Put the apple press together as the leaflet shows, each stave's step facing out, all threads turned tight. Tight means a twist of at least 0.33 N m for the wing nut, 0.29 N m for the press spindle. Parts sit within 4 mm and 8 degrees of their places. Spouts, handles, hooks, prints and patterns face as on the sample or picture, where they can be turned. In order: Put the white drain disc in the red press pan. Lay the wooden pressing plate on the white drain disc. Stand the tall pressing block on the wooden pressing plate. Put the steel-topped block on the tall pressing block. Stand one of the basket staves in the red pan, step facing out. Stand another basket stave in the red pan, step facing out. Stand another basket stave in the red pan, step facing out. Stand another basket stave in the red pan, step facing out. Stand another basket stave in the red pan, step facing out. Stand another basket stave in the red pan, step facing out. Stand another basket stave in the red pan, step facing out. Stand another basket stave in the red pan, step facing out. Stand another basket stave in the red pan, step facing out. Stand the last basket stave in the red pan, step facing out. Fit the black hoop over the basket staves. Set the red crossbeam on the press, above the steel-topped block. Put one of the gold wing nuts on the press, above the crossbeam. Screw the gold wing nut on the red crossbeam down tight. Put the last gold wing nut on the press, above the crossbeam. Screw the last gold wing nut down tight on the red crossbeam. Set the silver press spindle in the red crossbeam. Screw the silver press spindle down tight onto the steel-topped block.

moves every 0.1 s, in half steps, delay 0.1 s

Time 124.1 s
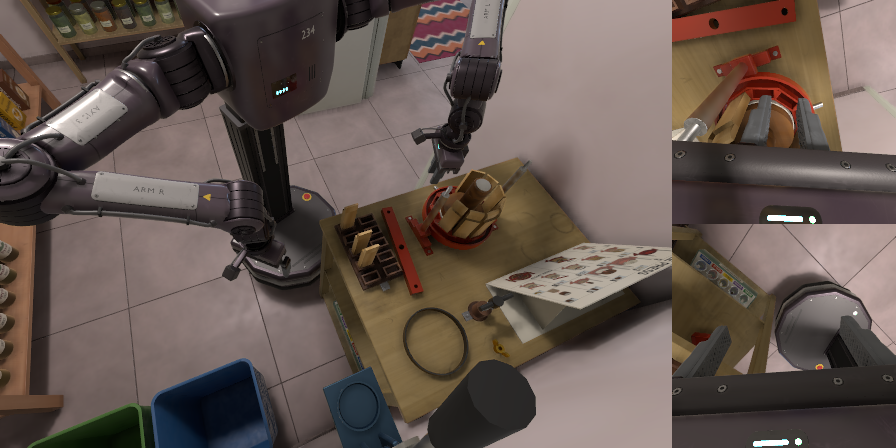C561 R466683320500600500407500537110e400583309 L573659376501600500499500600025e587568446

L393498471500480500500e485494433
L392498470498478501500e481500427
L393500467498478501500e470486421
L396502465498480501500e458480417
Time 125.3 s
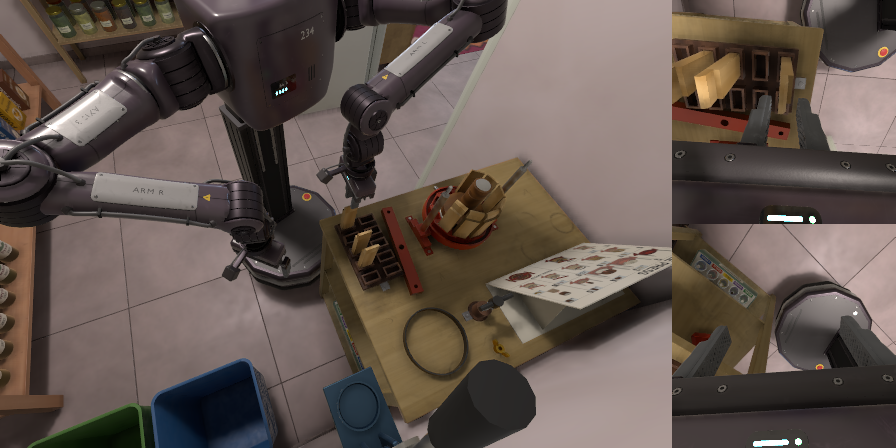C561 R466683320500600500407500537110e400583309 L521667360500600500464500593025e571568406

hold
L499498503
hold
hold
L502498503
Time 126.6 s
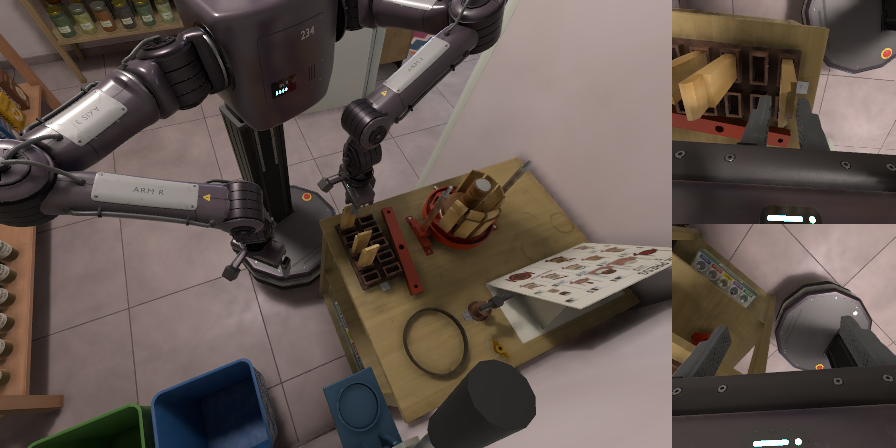C561 R466683320500600500407500537110e400583309 L521675360500600500462500593025e570572404

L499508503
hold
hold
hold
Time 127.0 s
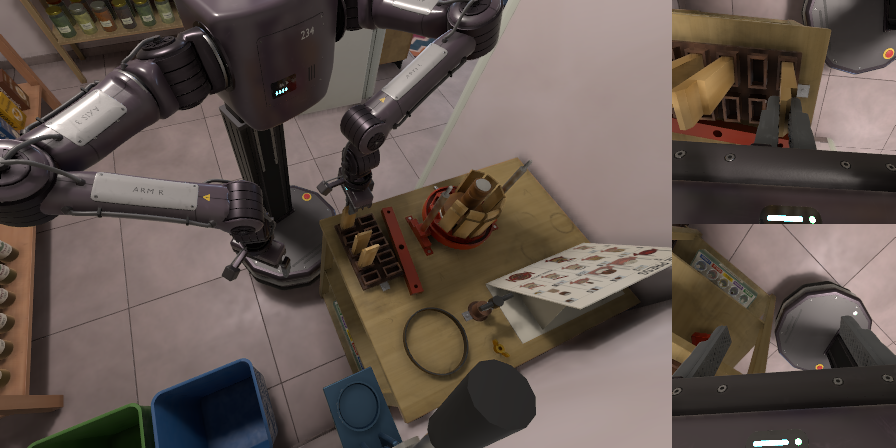C561 R466683320500600500407500537110e400583309 L521678360500600500463500593008e570574403

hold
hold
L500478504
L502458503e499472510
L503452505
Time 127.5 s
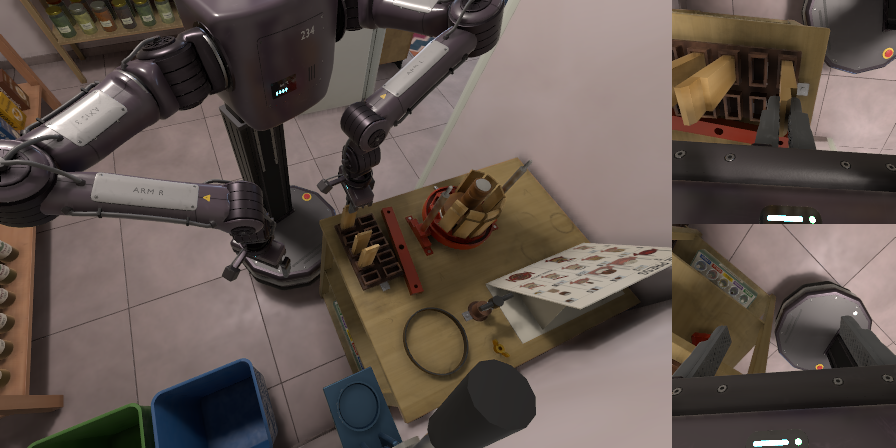C561 R466683320500600500407500537110e400583309 L521675360501600500463500593008e570573404

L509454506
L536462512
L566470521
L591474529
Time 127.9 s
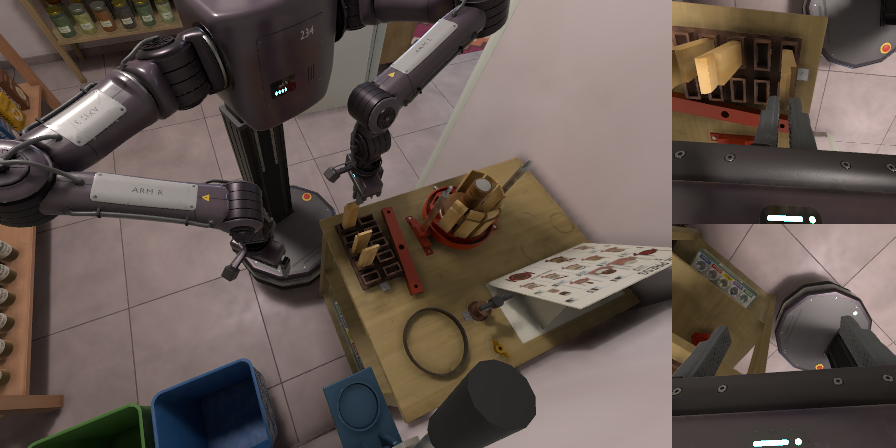C561 R466683320500600500407500537110e400583309 L527666361501600500463500593005e573567409

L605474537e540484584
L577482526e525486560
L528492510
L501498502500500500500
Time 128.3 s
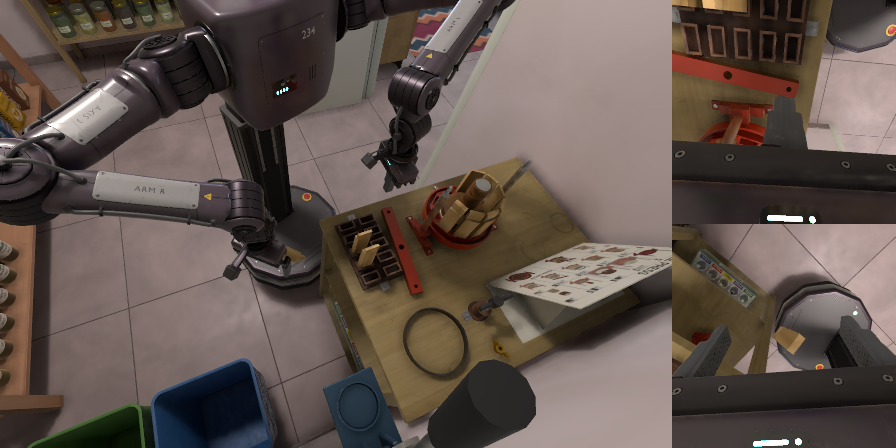C561 R466683320500600500407500537110e400583309 L545661367500600500463500593000e580564425

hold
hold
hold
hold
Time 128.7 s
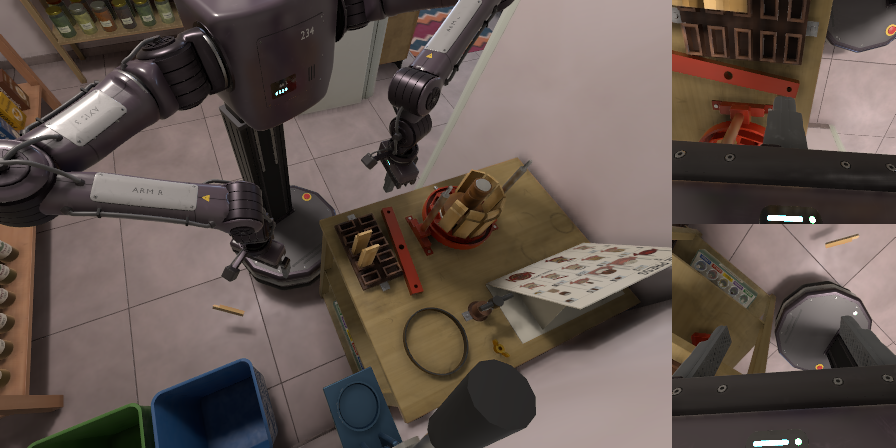C561 R466683320500600500407500537110e400583309 L544661367500600500463500593000e581564426

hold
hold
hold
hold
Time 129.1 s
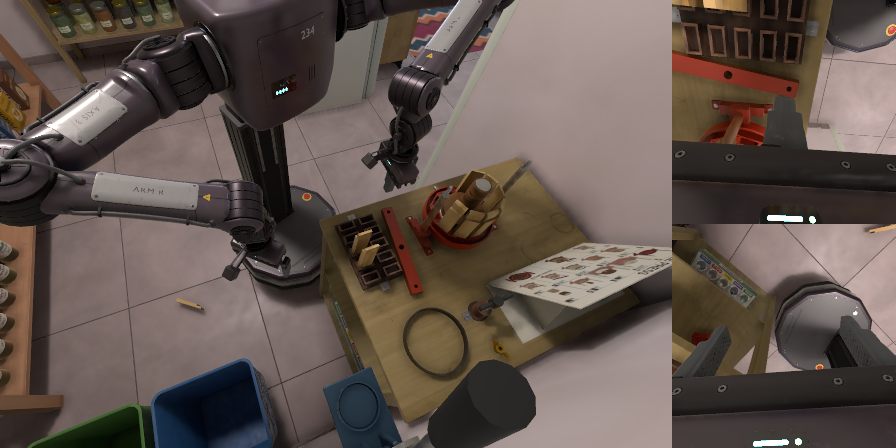C561 R466683320500600500407500537110e400583309 L544661367500600500463500593000e581564425

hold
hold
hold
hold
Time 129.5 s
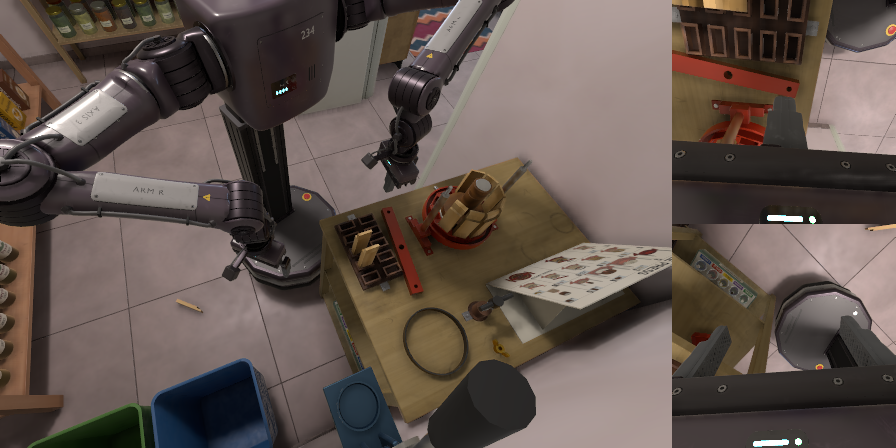C561 R466683320500600500407500537110e400583309 L544661367500600500463500593000e581564425

hold
B500499497
B500496490
B499493481
B498489473
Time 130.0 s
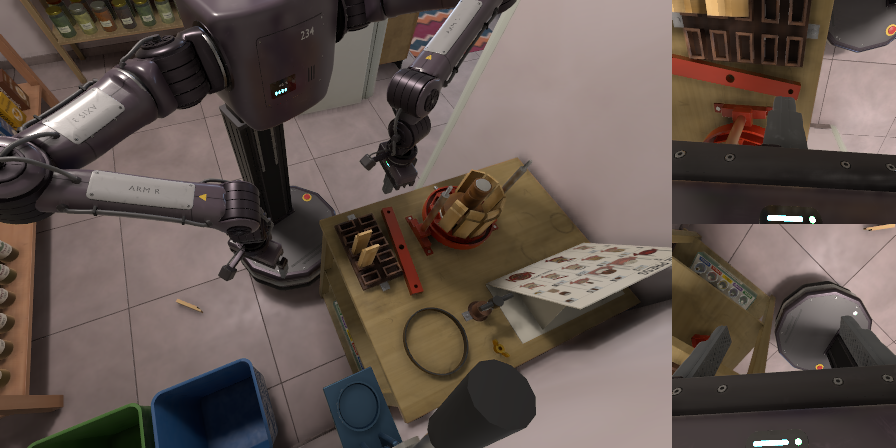C561 R463683320500600500408500539110e398583310 L543661365500600500465500594000e580564424

B498486466
B498483458
B497481451
B497479445
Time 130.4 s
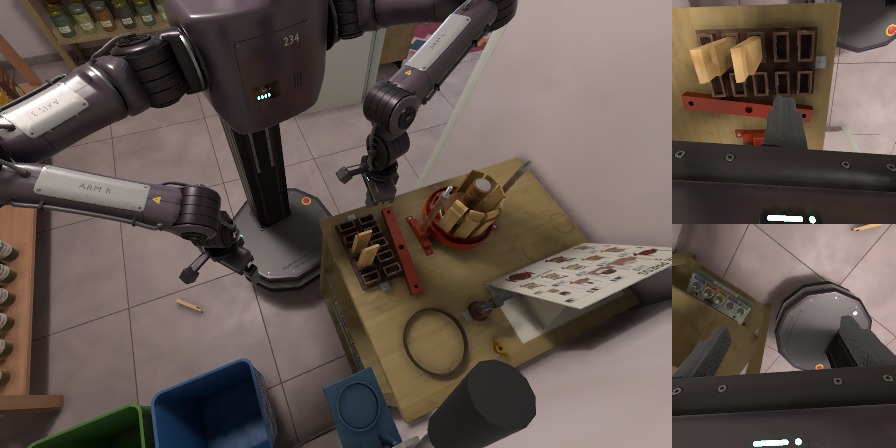C561 R445683316500600500413500549110e381583314 L529661352500600500475500597000e574564408

B496476439
B496474434
B495472430
B495471426
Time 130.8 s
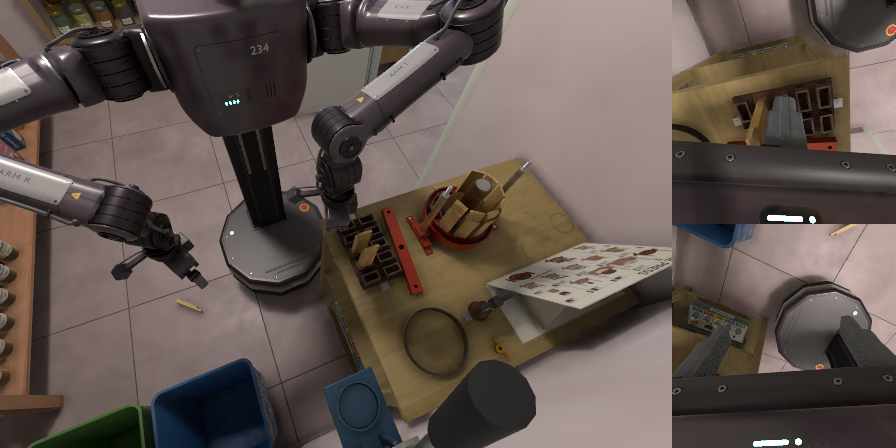C561 R415683316500600500424500565110e352583325 L504661335500600500495500600000e559564383

B495470422
B494469420
B494468419
B494468419
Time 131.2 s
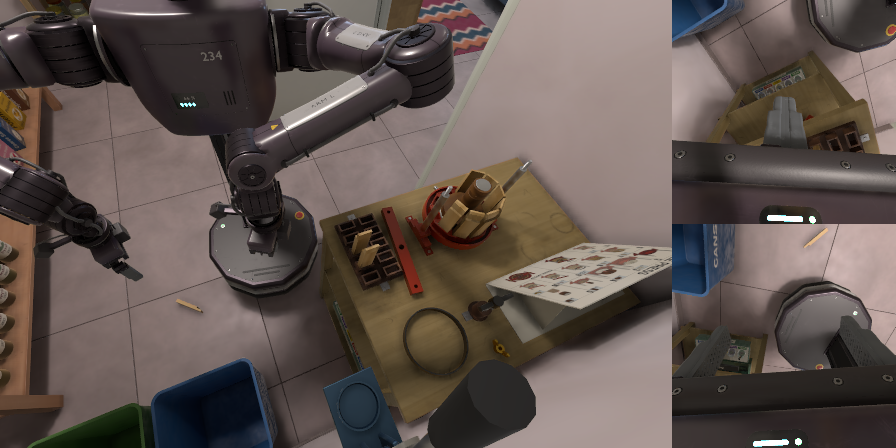C561 R377683324500600500442500581110e320583347 L468661321500600500519500598000e534564354

B495469419
B494469420
B495470422
B495471426
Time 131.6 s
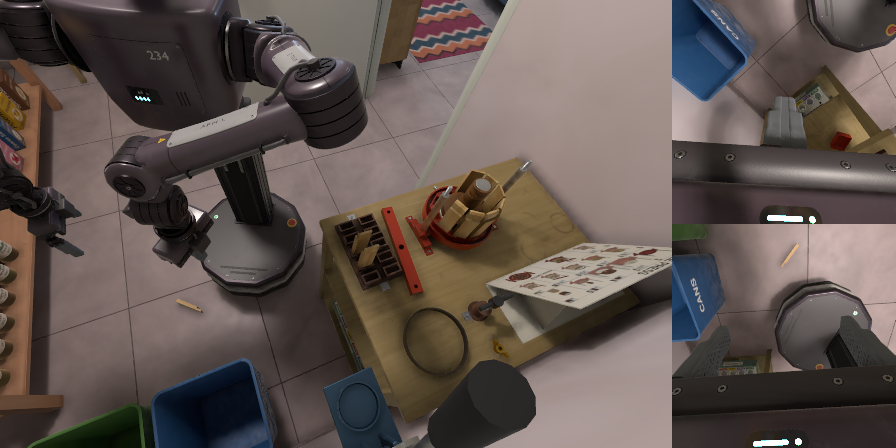C561 R342683341500600500463500593110e292583378 L429661316500600500542500591000e501564332

B495473430
B495474434
B496476438
B497478445
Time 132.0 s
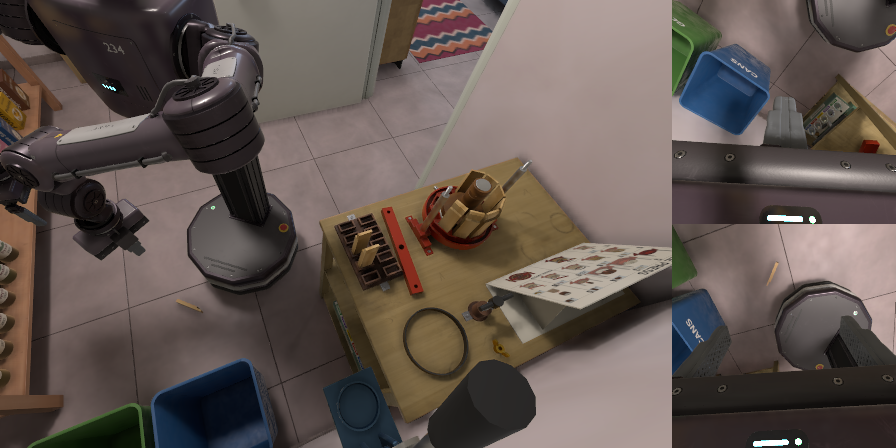C561 R316683363500600500484500599110e274583411 L396661320500600500561500580000e469564319

B497481451
B498484458
B498487465
B499489473
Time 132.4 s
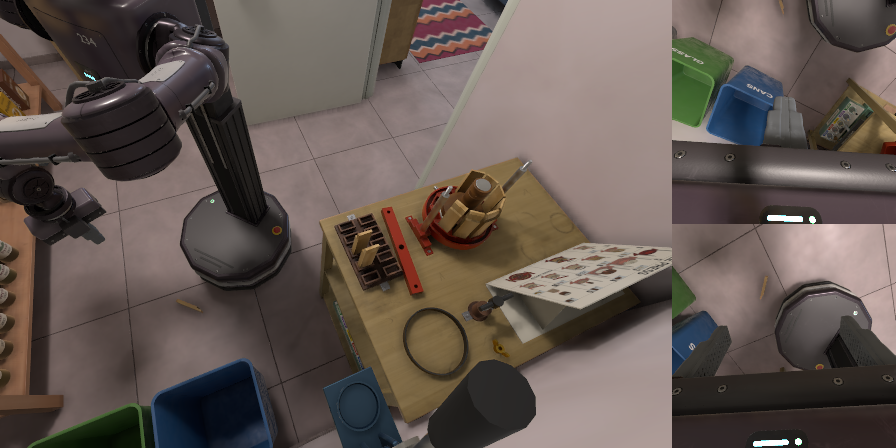C561 R301683380500600500498500600110e266583435 L374661326500600500571500570000e444564315

B499492481
B500496490
hold
hold
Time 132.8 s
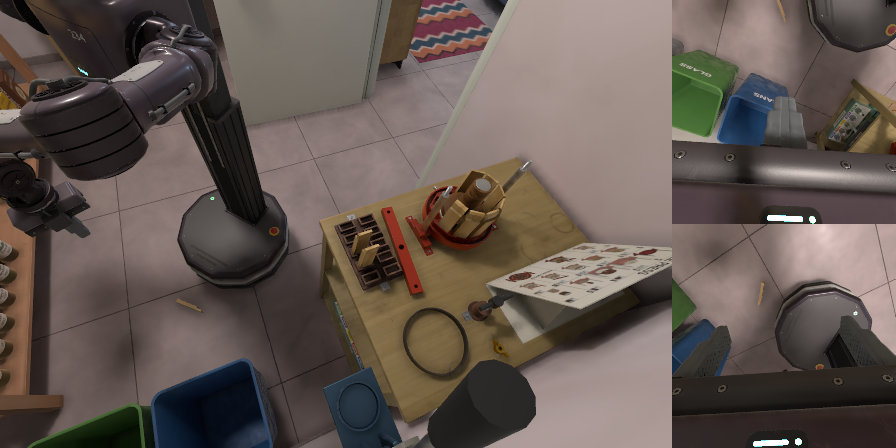C561 R296683387500600500503500600110e264583445 L366661329500600500575500566000e434564314

hold
hold
hold
hold
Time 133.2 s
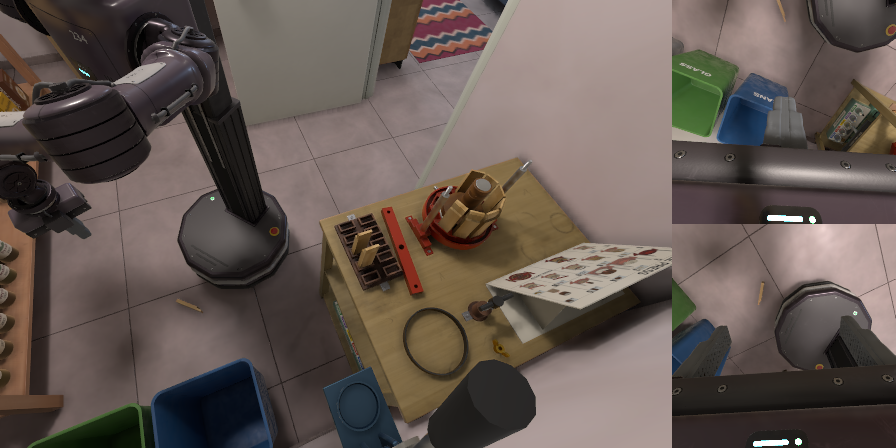C561 R297683386500600500503500600110e264583445 L367661328500600500575500566000e435564314

hold
hold
hold
R503500501 L503502501
R501506502e500508496 L503506501e497510499
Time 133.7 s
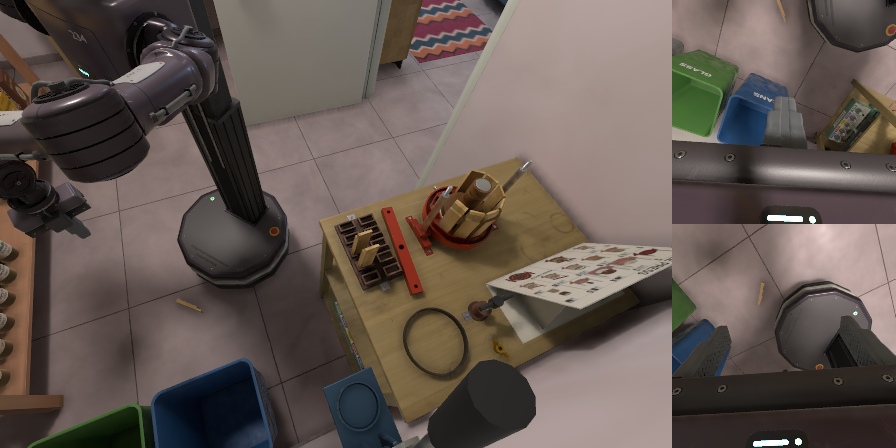C561 R296683386500600500503500600110e264583445 L367661328500600500575500566000e434564314

R501514502e500516496 L503514501e498516501
R503520501e500522496 L503520501e498522501
R503524501e500526496 L501524502e497528499
R503530501e500532496 L501530502e497534499
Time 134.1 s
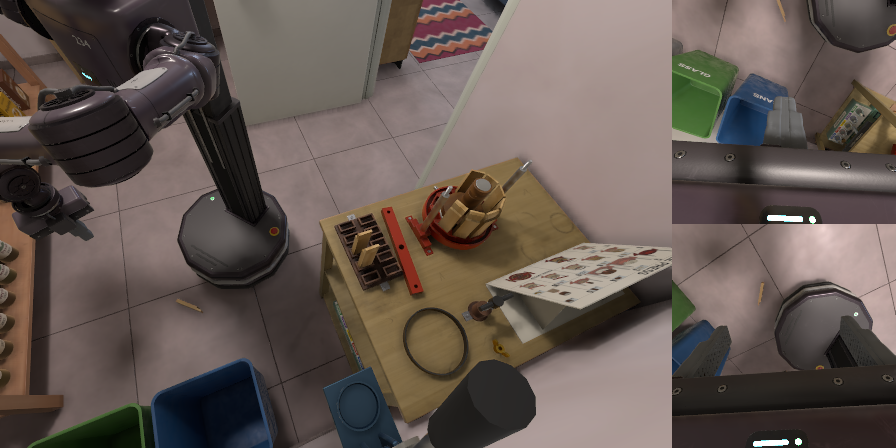C561 R296686386500600500503500600110e264587445 L367664328500600500575500566000e434567314

R503538501e500538496 L504538502e497540499
R503544501e498540494 L504544502e497544499
R501548502e500542493 L503548501e496546498
R501544502e500540496 L503546501e496544498
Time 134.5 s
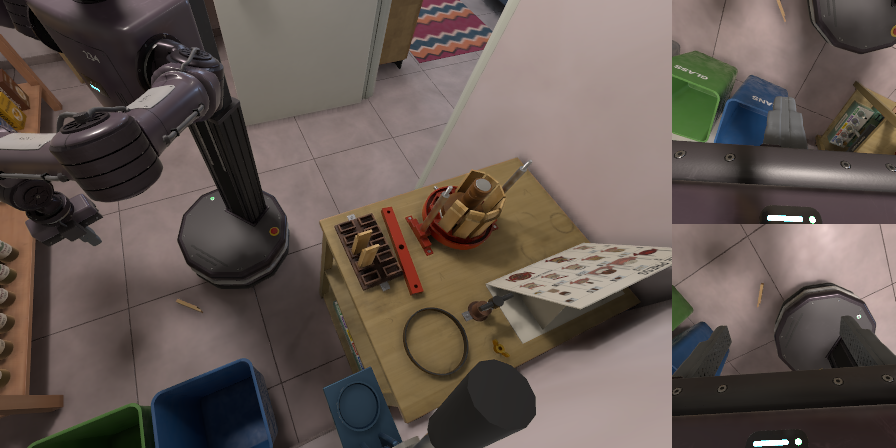C561 R296693386500600500503500600110e264595445 L367672329500600500575500566000e434575314

R503536501e500536496 L503538501e497540499
R503534501e500536496 L503536501e498538501
R503536501e500540496 L503536501e500540500
R503538501e500540496 L503538501e497542499
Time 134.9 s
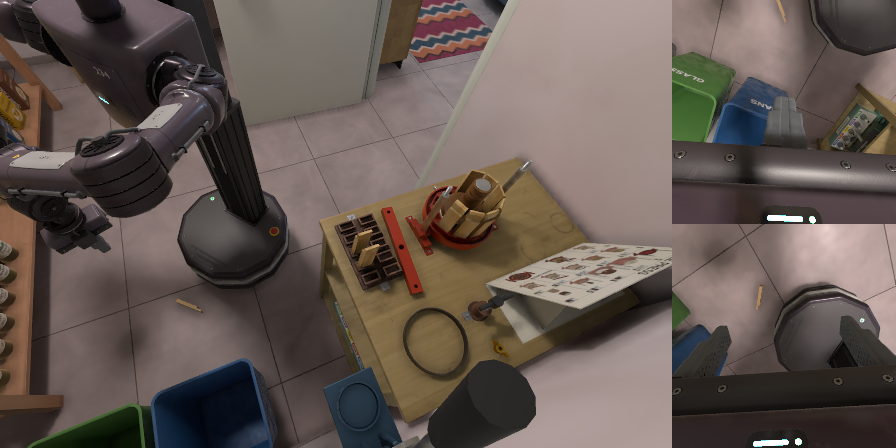C561 R296704387500600500503500600110e264603445 L367683328500600500575500566000e434584314

R503536501e501538497 L501536502e497540499
R501536502e501538497 L501538502e498540501
R501538502e501540497 L503540501e500542500
R503542501e500542496 L503542501e499544498
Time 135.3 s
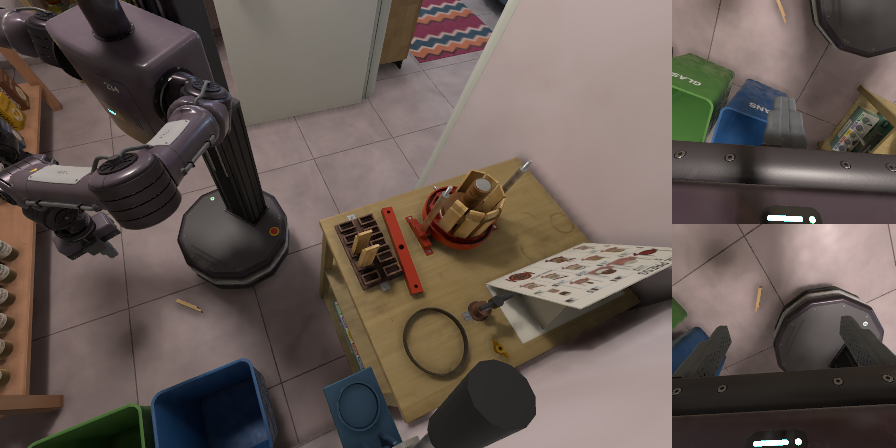C561 R296713387500600500503500600110e264612445 L367691328500600500575500566000e434593314

R503540501e500540496 L503540501e497542499
R503536501e500538496 L503536501e498540501
R503538501e500540496 L503538501e500542500
R501540502e500542496 L501540502e497542499
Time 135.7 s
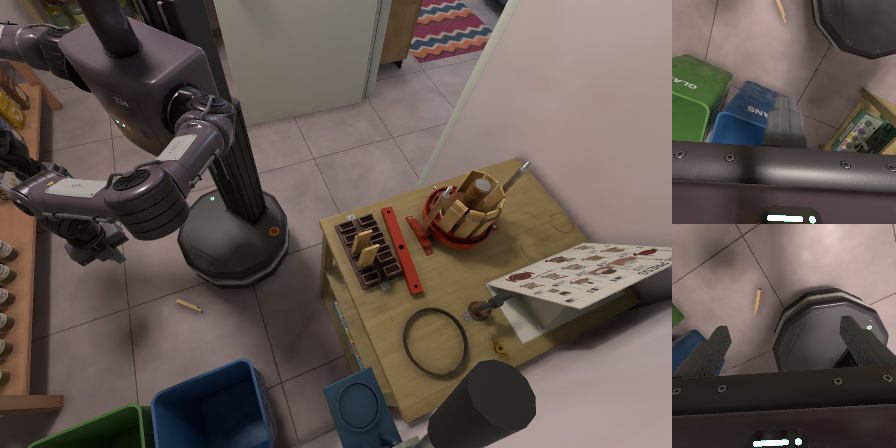C561 R296722386500600500503500600110e264621445 L367700328500600500575500566000e434602314

R501538502e501540497 L501540502e497540499
R501536502e501540497 L503538501e500540500
R503540501e500540496 L503540501e500544500
R503544501e500542496 L503544501e497546499
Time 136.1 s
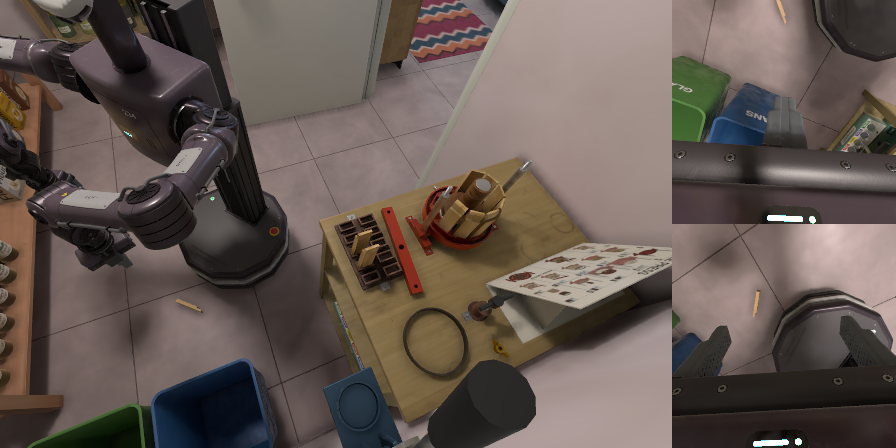C561 R296731387500600500503500600110e264630445 L367709328500600500575500566000e434611314

R502542499e500542496 L503542501e497544499
R500538500e501542497 L501538502e499542498
R501536502e501538497 L501536502e500540500
R503540501e500540496 L503540501e498542501
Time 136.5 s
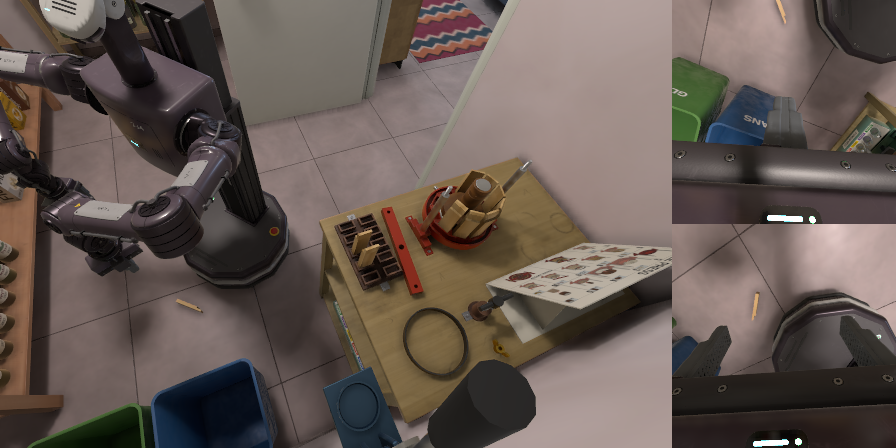C561 R296740387500600500503500600110e264640445 L367719329500600500575500566000e434621314

R503542501e500544496 L503544501e497544499
R501540502e501542497 L503540501e497542499
R501536502e501538497 L501536502e500540500
R502538499e500540496 L501540502e499544498
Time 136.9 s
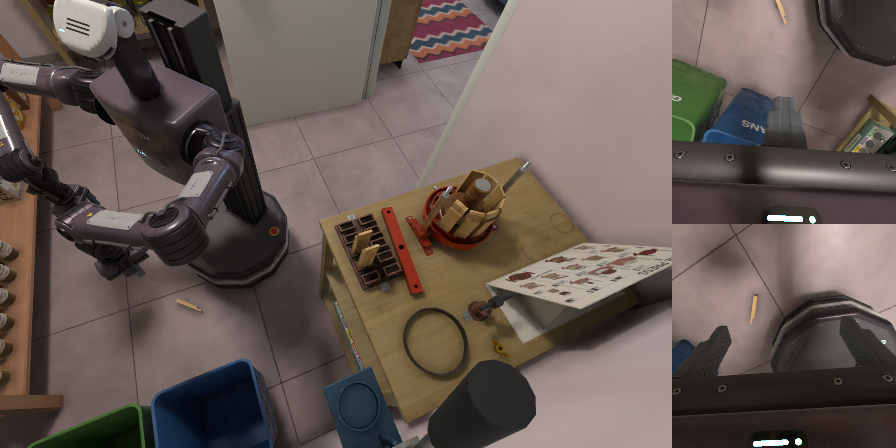C561 R296750387500600500503500600110e264649445 L367728329500600500575500566000e434630314

R503538501e500540496 L503540501e497542499
R501538502e500538496 L502538499e498540501
R500540500e501542497 L502540499e498542501
R503542501e501544497 L503544501e497546499
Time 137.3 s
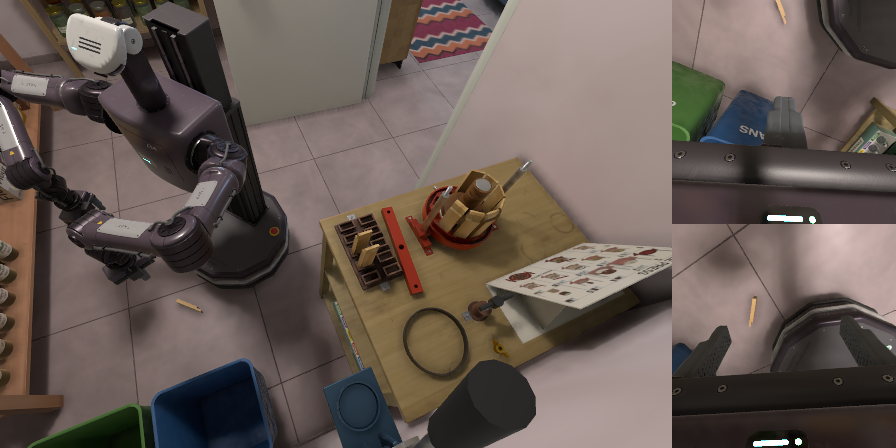C561 R296758387500600500503500600110e264657444 L367737328500600500575500566000e434639314

R503540501e501542497 L501540502e499542498
R501538502e501540497 L501538502e499540498
R501536502e501536497 L503536501e499538498
R500532500e501534497 L503534501e500536500
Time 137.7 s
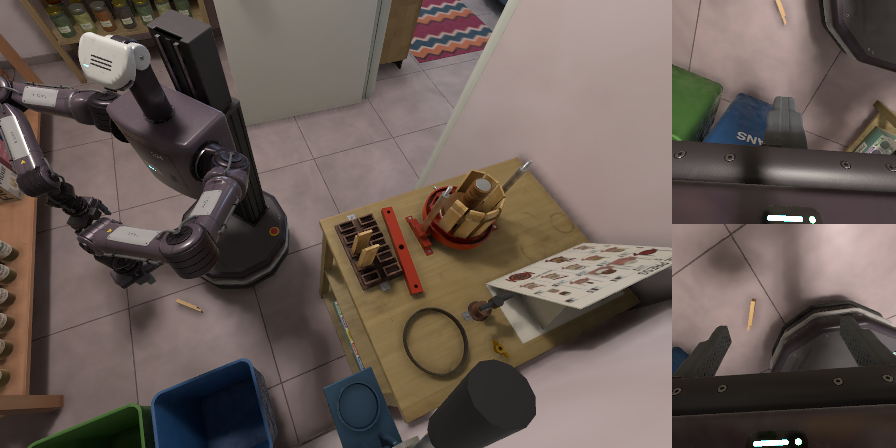C561 R297768387500600500503500600110e264667445 L367746329500600500575500566000e434648314

R502534499e501536497 L501536502e498538501
R503538501e501542497 L501538502e498542501
R501538502e499542498 L503536501e500542500
R500530500e500538500 L502532499e500538500
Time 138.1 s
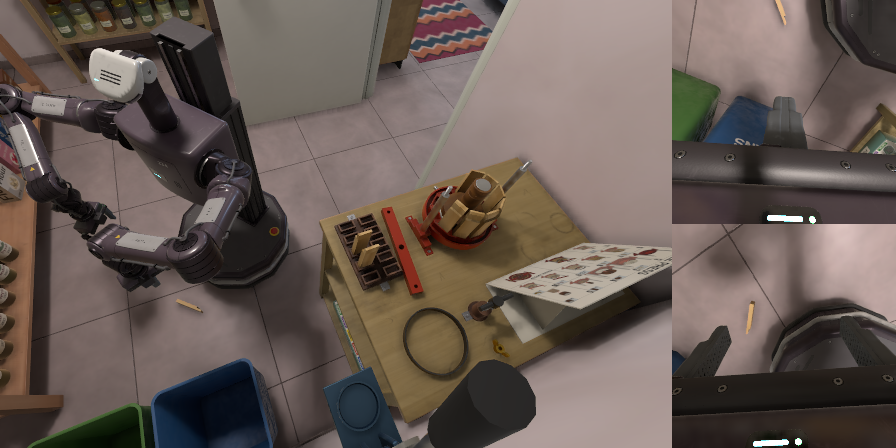C561 R297776387500600500503500600110e264675445 L367754329500600500575500566000e434656314

R502524499e500532500 L500526500e501532502
R503518501e501524497 L501518502e498526501
R501512502e501514497 L503512501e500514500
R501506502 Le497506499
